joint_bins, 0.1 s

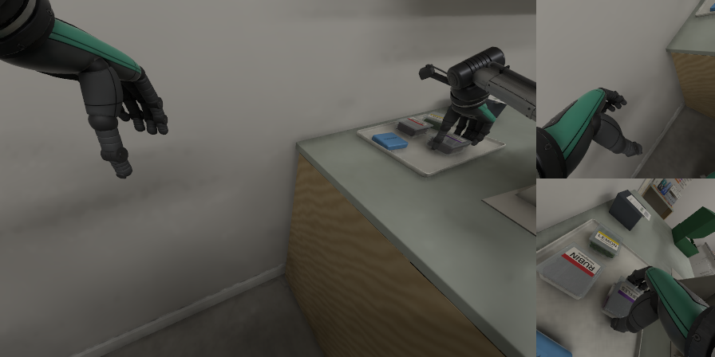R joints 106 38 -77 39 45 -84 67, 714 -500 884, -1 -1 -100, 38 -92 0, 66, tips 15 5 125, 21 87 125, 4 87 125, -12 86 122, -28 84 109. L joints 116 58 -59 129 83 -104 66, 445 163 1039, 0 0 -100, -100 0 0, 83, tips 15 2 125, 21 -96 126, 4 -96 125, -13 -96 121, -28 -97 106. Torso joints 132. Base. Head 0 24. Camera 216 0 1174, 76 0 -65, 0 -100 0

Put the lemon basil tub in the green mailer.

131 129 123 129 132 128 128 137 128 128 128 128 128 128 128 128 128 128 128 128 128 128 128 129 128 128 128 128 128 128 220 128 128 128 128 128 128 128 128 128 128 128 128 128 128 128 127 128 128 128 128 128
